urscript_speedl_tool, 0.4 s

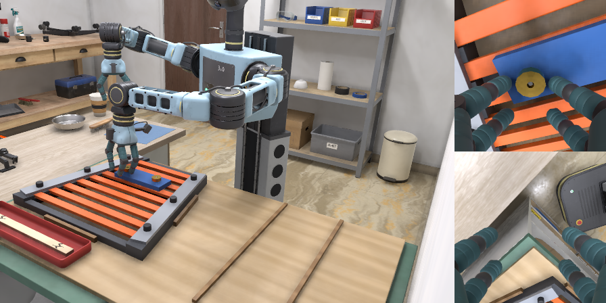R -391 390 1452, 0 100 0, 97 0 26, 60, tips 19 -38 131, 19 38 131, -19 37 131, -19 -38 131. L -291 514 1102, -7 100 -7, 65 0 -76, 34, tips 19 25 131, 19 -25 131, -19 -24 131, -19 25 131. Base. Camera 587, 2 38 93, 100 -4 0

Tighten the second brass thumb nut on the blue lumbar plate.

speedl(in_tool([0.000, 0.000, 0.000, 0.00, 0.00, 0.00]), a=5) # right
rq_move(118) # right
set_thumb([0.000, 0.000, 0.000]) # right
set_index([0.000, 0.000, 0.000]) # right
set_middle([0.000, 0.000, 0.000]) # right
set_ring([0.000, 0.000, 0.000]) # right
speedl(in_tool([0.000, 0.000, 0.000, 0.00, 0.00, 0.03]), a=5) # left
rq_move(205) # left
set_thumb([0.001, -0.019, -0.001]) # left
set_index([0.000, 0.023, 0.000]) # left
set_middle([0.000, 0.021, 0.000]) # left
set_ring([0.000, -0.022, 0.000]) # left
set_base([0.000, 0.000, 0.000])
